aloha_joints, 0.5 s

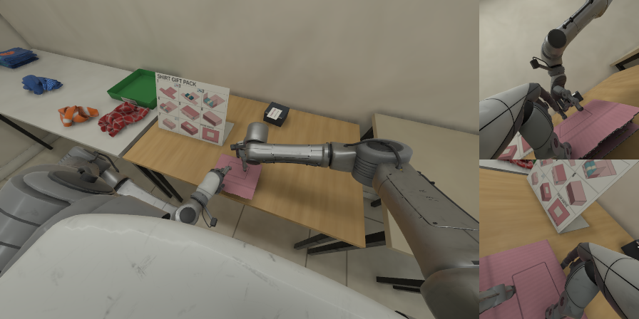R joints 68 13 -91 93 51 -59 69, 507 169 62, -32 -7 -94, 75 58 -30, 52, tips 11 4 134, 16 98 136, 7 47 80, -11 44 72. L joints 20 59 -97 121 -69 -80 120, 395 194 90, 67 -12 -74, -73 8 -68, 44, tips 12 -10 132, 16 -93 134, 7 -47 80, -11 -43 71. Torso joints 820. Base. Head 21 56. Camera 120 28 706, 52 20 -83, 36 -93 0
[0.344, 1.025, -1.694, 2.104, -1.207, -1.397, 2.099, 0.42, 0.012, -0.010, 0.132, 0.016, -0.093, 0.134, 0.007, -0.047, 0.080, -0.011, -0.043, 0.071, 1.190, 0.233, -1.583, 1.616, 0.888, -1.035, 1.197, 0.51, 0.011, 0.004, 0.134, 0.016, 0.098, 0.136, 0.007, 0.047, 0.080, -0.011, 0.044, 0.072, 0.820, 0.000, 0.000, 0.000, 0.365, 0.980]

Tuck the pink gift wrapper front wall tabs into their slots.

[0.353, 1.000, -1.675, 2.024, -1.141, -1.325, 2.147, 0.44, 0.012, -0.007, 0.132, 0.016, -0.093, 0.135, 0.007, -0.047, 0.079, -0.011, -0.043, 0.070, 1.188, 0.232, -1.584, 1.616, 0.886, -1.035, 1.198, 0.50, 0.011, 0.004, 0.134, 0.016, 0.097, 0.136, 0.007, 0.047, 0.080, -0.011, 0.044, 0.072, 0.820, 0.000, 0.000, 0.000, 0.365, 0.979]
